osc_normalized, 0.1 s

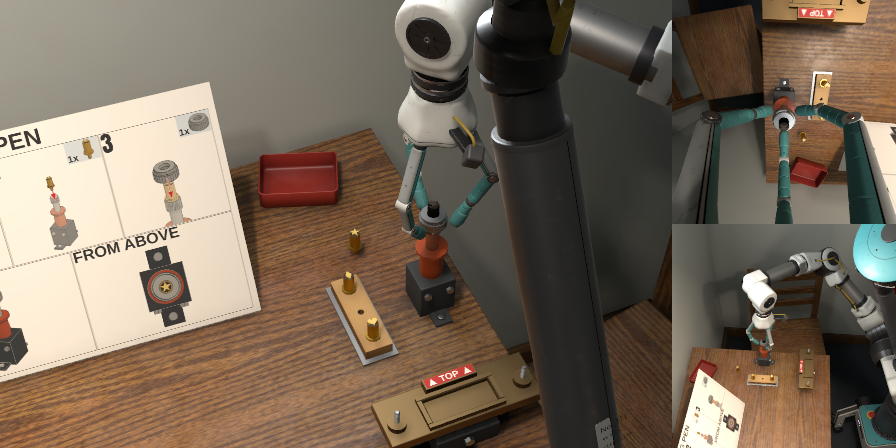R 645 -177 157, 0 0 -100, 61 79 0, 39, tips 0 -26 200, 22 13 200, -22 13 200. Base. Camera -86 353 1134, 59 -32 -74, -51 -86 -4

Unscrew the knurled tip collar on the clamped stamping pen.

[0.000, 0.000, 0.000, 0.000, 0.000, 0.000, 0.56, 0.000, 0.000, 0.000, 0.000, 0.000, 0.000, 0.000, 0.000, 0.000, 0.000, 0.000, 0.000]
